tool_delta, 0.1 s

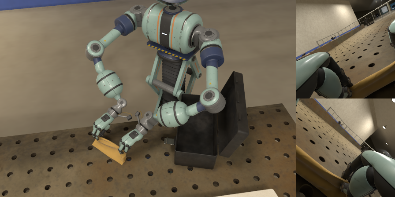R -308 1164 888, -40 89 -20, -62 -42 -67, 0, tips 18 46 122, 23 58 126, 5 53 124, -10 43 56. L -172 1151 786, -39 90 -19, 61 41 68, 0, tips 14 -38 124, 23 -49 125, 7 -51 125, -10 -43 55. Camera 1212, -3 71 71, 100 4 0

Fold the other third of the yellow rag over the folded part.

R497477499504501499500t501522489i497483493m500489494r500500500 L501524502495499498500t505468484i496514493m498514491r500501501
